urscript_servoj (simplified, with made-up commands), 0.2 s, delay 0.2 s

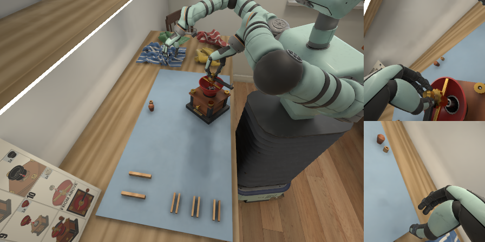R joints 98 90 -85 105 102 -56 42, 569 -321 113, 0 0 -100, 97 25 0, 29, tips 13 19 105, 20 60 105, 6 60 105. L joints 122 38 -73 119 123 -129 154, 419 -16 198, 7 8 -99, -100 -6 -8, 9, tips 11 -31 104, 21 -52 104, 3 -52 105. Torso joints 182. Camera 598 555 594, -6 -65 -76, -100 9 0
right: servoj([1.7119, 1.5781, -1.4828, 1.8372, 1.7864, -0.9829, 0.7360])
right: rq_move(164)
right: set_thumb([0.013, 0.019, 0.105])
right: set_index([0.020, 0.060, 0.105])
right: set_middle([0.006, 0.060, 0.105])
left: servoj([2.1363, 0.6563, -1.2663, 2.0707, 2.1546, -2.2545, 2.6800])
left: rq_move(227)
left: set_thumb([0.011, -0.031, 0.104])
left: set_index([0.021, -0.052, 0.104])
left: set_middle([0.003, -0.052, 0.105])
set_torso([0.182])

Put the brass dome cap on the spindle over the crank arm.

right: servoj([1.7118, 1.5774, -1.4828, 1.8364, 1.7867, -0.9829, 0.7357])
right: set_middle([0.006, 0.059, 0.105])
left: servoj([2.1343, 0.6559, -1.2672, 2.0709, 2.1534, -2.2543, 2.6795])
left: rq_move(211)
left: set_thumb([0.011, -0.027, 0.104])
left: set_index([0.021, -0.055, 0.105])
left: set_middle([0.002, -0.055, 0.106])
